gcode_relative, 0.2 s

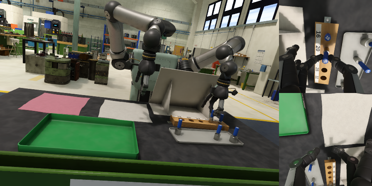R 510 -121 1034, -11 0 -99, -99 0 11, 30, tips 0 -25 145, 23 103 129, 0 23 147, -23 103 129. L 488 274 960, -6 -1 -100, 100 0 -6, 10, tips 0 15 144, 23 -78 145, 0 -13 146, -23 -78 145. Base. Camera 1283 -252 1231, -95 15 -26, 11 98 15

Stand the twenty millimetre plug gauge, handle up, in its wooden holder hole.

T2 G91 G1 X0.4 Y0.0 Z-3.8 A0.0 B0.0 C0.0 S0.0
